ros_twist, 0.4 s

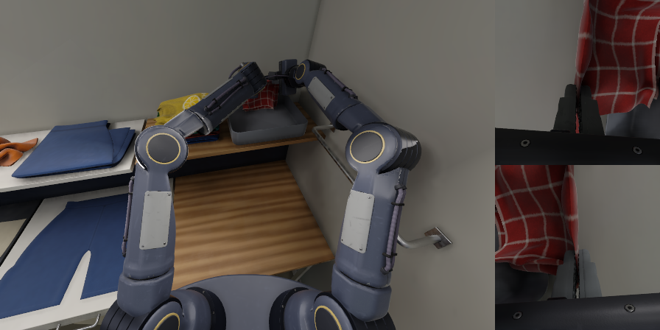R 796 -111 1312, 85 34 -40, 40 8 91, 3. L 774 -6 1312, 92 2 -40, -40 -8 -91, 3. Base. Head 0 47. Camera 54 0 1607, 68 0 -73, 0 -100 0

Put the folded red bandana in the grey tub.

right_twist: {linear: {x: 0.005, y: 0.002, z: -0.025}, angular: {x: 0.00, y: 0.00, z: 0.00}}
right_gripper: {position: 0.000}
left_twist: {linear: {x: 0.005, y: 0.002, z: -0.025}, angular: {x: 0.00, y: 0.00, z: 0.00}}
left_gripper: {position: 0.000}
cmd_vel: {linear: {x: 0.000, y: 0.000}, angular: {z: 0.000}}
head: {pan: 0.00, tilt: 0.00}
